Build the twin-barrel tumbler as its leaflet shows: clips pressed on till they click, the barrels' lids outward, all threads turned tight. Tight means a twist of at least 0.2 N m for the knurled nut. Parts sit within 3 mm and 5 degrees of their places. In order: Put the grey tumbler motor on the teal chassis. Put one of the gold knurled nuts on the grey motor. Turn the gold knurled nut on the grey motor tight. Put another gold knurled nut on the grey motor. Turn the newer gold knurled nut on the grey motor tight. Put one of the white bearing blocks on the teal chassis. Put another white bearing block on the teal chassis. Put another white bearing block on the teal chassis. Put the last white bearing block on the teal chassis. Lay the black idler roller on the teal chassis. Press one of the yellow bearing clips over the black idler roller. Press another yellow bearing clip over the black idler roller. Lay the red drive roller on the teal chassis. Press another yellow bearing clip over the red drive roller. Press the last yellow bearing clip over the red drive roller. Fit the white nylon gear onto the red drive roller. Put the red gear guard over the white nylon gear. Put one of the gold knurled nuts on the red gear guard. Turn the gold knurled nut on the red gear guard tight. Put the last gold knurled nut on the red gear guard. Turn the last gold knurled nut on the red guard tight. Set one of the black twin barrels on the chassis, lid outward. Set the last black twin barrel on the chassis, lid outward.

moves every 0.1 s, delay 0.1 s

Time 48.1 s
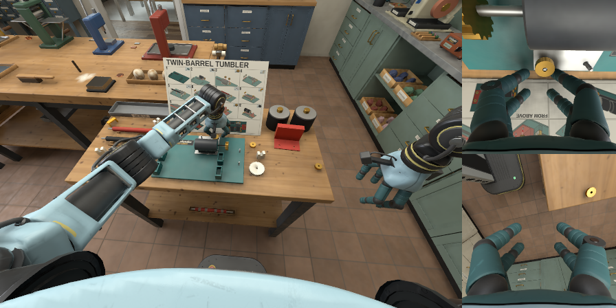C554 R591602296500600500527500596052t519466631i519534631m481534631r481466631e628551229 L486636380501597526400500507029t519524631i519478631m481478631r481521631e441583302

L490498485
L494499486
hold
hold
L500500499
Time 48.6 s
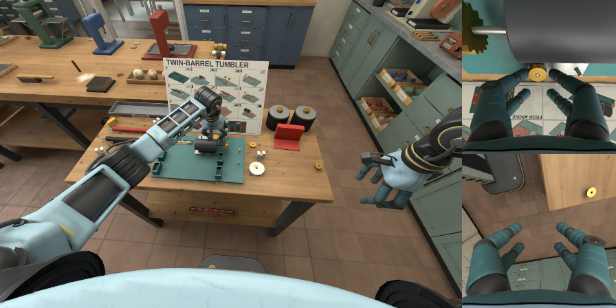C554 R591602296500600500527500596052t519466631i519534631m481534631r481466631e628551229 L483636377502596527400500507028t519522631i519477631m481478631r481521631e436585301

hold
hold
L499499508
L499499513
L492499498
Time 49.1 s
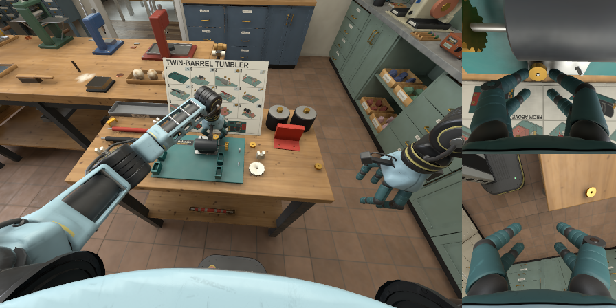C554 R591602296500600500527500596052t519466631i519534631m481534631r481466631e628551229 L483636378502596526400500507028t519522631i519478631m481478631r481521631e437585301

L487499476
L496499470
L509500481
L517500508i500504499
L516500530
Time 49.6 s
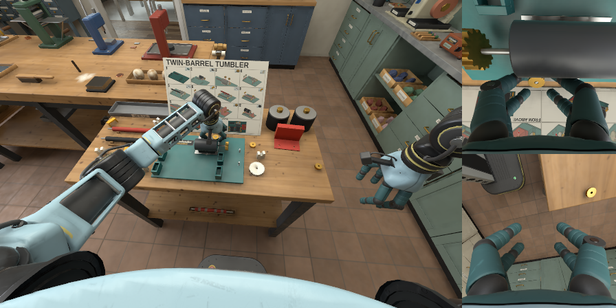C554 R591602296500600500527500596052t519466631i519534631m481534631r481466631e629551229 L484636373502596527400500506029t519522631i519477631m481478631r481521631e433588299

L500500531
L485499517
L478499489
L481498468
L498499466
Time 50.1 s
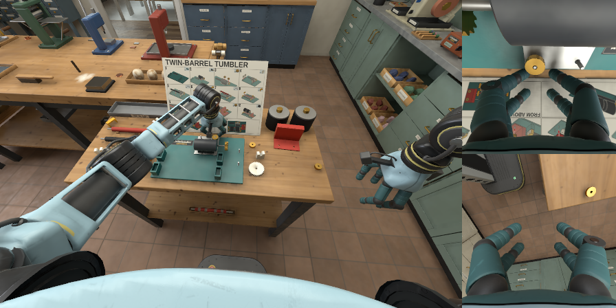C554 R591602296500600500527500596052t519466631i519534631m481534631r481466631e628551229 L481636378502596527400500507030t519522631i519476631m481478631r481521631e437583301

L513501480
L520500508i500507498
L517500530i500502499
L499500531
L485499517
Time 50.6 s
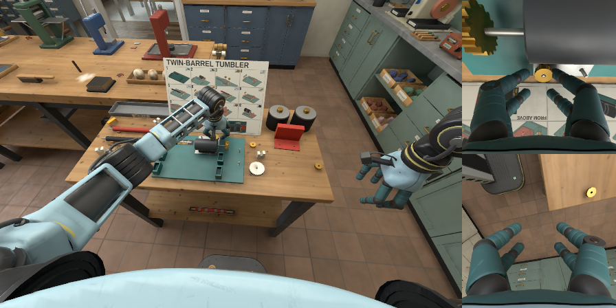C554 R591602296500600500527500596052t519466631i519534631m481534631r481466631e628551230 L486636378501597526400500506031t519526632i519479630m481478631r481521631e438585301

L478499489
L482498467i500500501
L498499466
L512501480
L519501509i500507499
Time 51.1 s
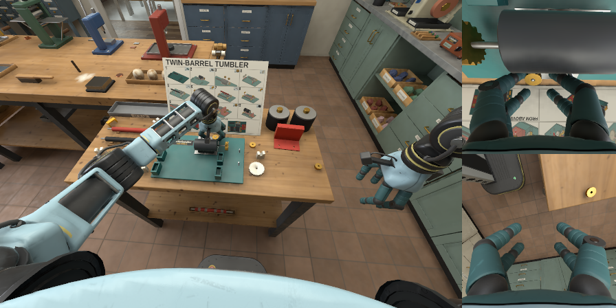C554 R591602296500600500527500596052t519466631i519534631m481534631r481466631e628551229 L481635373502596527400500506031t519522631i519475632m481478631r481521631e432587299

L516501531i500502499
L500500531
L485499516
L478499488
L482498467e465522484
